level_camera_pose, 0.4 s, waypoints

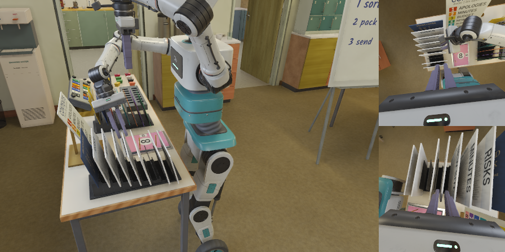R -264 567 935, 35 89 -29, -91 24 -34, 18. L -214 273 939, 0 100 -1, -35 0 94, 14. Base. Camera 1540, 1 49 87, 100 -3 0
R434642484535589471409524466018 L446568485500600499465500594014 B500500500

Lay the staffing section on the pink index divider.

R434642484534589471409524467000 L446568485500600499466500594014
